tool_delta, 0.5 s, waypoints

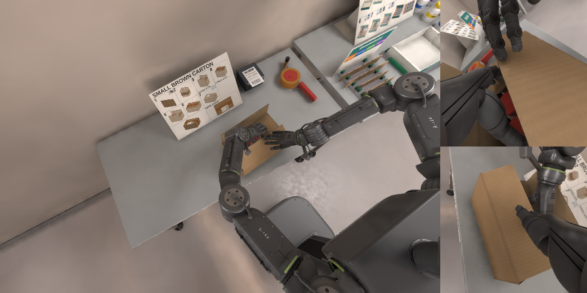R 217 891 288, 15 99 -5, -92 16 35, 26, tips 46 87 62, 22 120 82, 3 131 80, -15 123 81, -34 103 72. L 92 953 353, 1 100 1, -83 1 -56, 81, tips 12 31 88, 18 -110 90, 4 -110 91, -11 -111 87, -26 -105 71. Base. Camera 1061, -7 95 32, 100 8 0

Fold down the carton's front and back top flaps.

R500501516496500500501t500500500i500500499m497500500r500499500l500500500 L489499416498487501500t500500501i500500500m500501500r500500500l500499499 B500500500
